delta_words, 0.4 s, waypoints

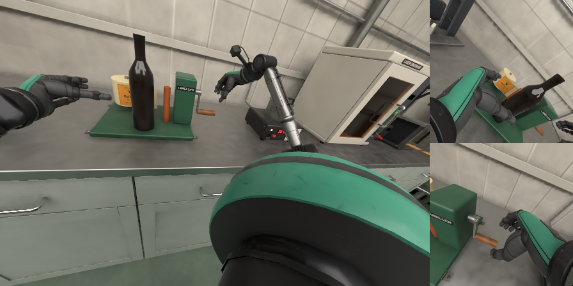R 59 170 638, -37 93 7, -24 -17 96, 62, tips 15 8 124, 21 85 125, 4 85 126, -13 86 122, -28 88 110. L -287 161 385, 54 13 83, 84 0 -54, 96, tips 15 13 123, 21 -104 125, 4 -106 125, -13 -106 122, -28 -104 102. Camera 343, 12 55 83, 98 -22 0

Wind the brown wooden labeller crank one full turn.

R right 5 up 6 near 1 tipaway 0 open 1t500499500i500500500m500500500r500500500l500500500 L left 3 up 3 near 4 tipaway 0 close 1t500500500i500498499m500500500r500500500l500500500
